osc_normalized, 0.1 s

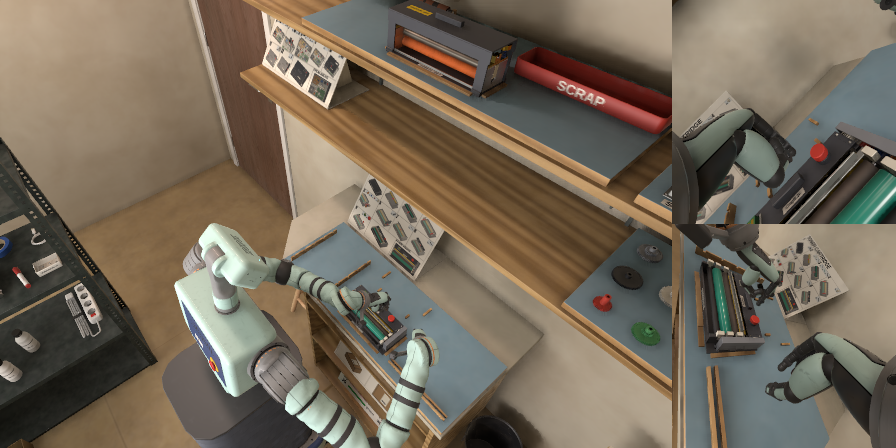R 450 -351 160, 0 0 -100, 79 61 0, 11, tips 13 22 105, 13 57 105, 5 36 62. L 503 -168 109, 31 -14 -94, -93 15 -33, 0, tips 18 -37 68, 15 -39 104, 5 -36 63. Base. Camera -93 -685 1418, 40 53 -74, 78 -63 -3

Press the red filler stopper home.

[0.000, 0.000, 0.000, 0.000, 0.000, 0.000, 0.72, 0.000, 0.000, 0.000, 0.000, 0.000, 0.000, 0.000, 0.000, 0.000, 0.002, -0.052, -0.047, 0.000, 0.000, 0.000, 1.00, 0.000, 0.000, 0.000, 0.000, 0.000, 0.000, 0.000, 0.000, 0.000, 0.000, 0.000, 0.000]
